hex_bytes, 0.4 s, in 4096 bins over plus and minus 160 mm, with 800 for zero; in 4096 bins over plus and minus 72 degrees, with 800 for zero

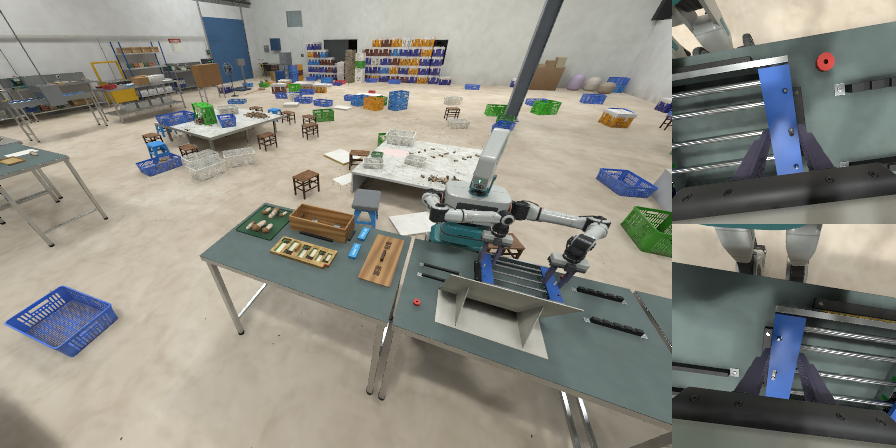R 786 948 936, -6 99 -14, 92 0 -39, 49. L 1026 951 790, 0 100 1, 92 0 -40, 49. Base. Camera 1007, -1 59 80, 100 1 0

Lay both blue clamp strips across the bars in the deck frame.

8008007FB800800800879800800800800800800879800800800
